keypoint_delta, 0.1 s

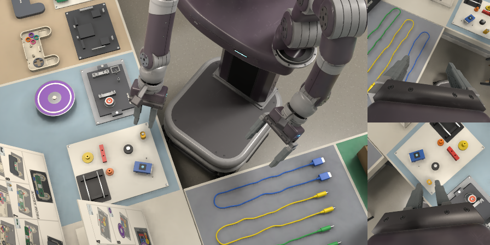R -55 1438 628, -14 89 -43, -97 -3 24, 32. L 276 1416 539, -51 74 -43, -59 7 81, 94. Base. Camera 1521, 4 92 40, 100 -4 0

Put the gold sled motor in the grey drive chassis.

R518506503475496492481494508 L500500501500500499500499499 B500500500
